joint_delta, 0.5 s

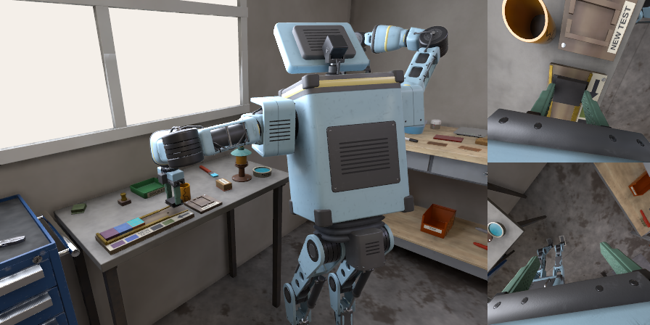R joints 3 138 34 101 138 -91 33, 398 -312 416, 0 0 -100, 0 -100 0, 110. L joints 106 123 -104 121 -97 76 117, 176 584 66, 1 -1 -100, -88 -48 0, 49. Torso joints 473. Base. Camera -920 588 584, 91 -24 -34, -26 -97 -3

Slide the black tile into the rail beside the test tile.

R500500500500500500500500 L502491465488484471510488 B500500500
